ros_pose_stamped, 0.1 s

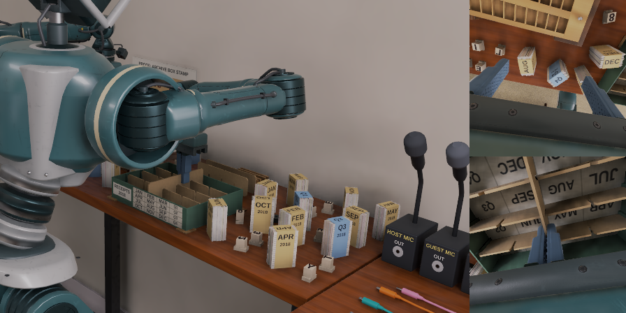R 369 0 865, 0 0 -100, 0 100 0, 2. L 379 339 983, -1 0 -100, 0 -100 0, 110. Base. Camera -620 -1021 1377, 72 63 -30, 67 -74 5
right_pose: {position: {x: 0.3689, y: 0.0004, z: 0.8653}, orientation: {x: 0.001, y: 1.000, z: 0.001, w: 0.000}}
right_gripper: {position: 0.0019}
left_pose: {position: {x: 0.3789, y: 0.3391, z: 0.9827}, orientation: {x: -1.000, y: 0.000, z: 0.006, w: 0.002}}
left_gripper: {position: 0.1100}
base: {forward: 0.0000, left: 0.0000, turn_left: 0.000}

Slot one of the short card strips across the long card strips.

right_pose: {position: {x: 0.3685, y: 0.0004, z: 0.8495}, orientation: {x: 0.002, y: 1.000, z: 0.002, w: -0.001}}
right_gripper: {position: 0.0000}
left_pose: {position: {x: 0.3789, y: 0.3391, z: 0.9826}, orientation: {x: -1.000, y: 0.000, z: 0.006, w: 0.002}}
base: {forward: 0.0002, left: 0.0000, turn_left: 0.000}
